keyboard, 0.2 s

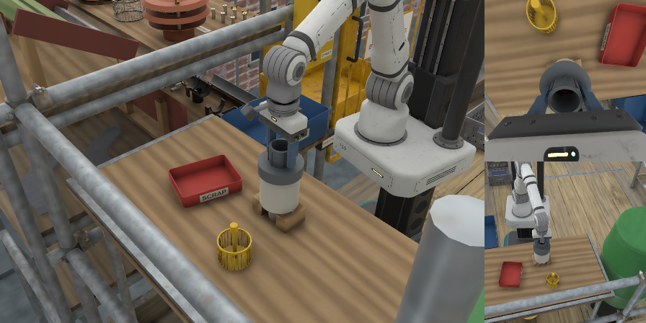R 81 656 874, 1 100 1, -59 0 80, 60. Camera 866, -1 61 79, 100 1 0

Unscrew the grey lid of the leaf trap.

> f1 x10
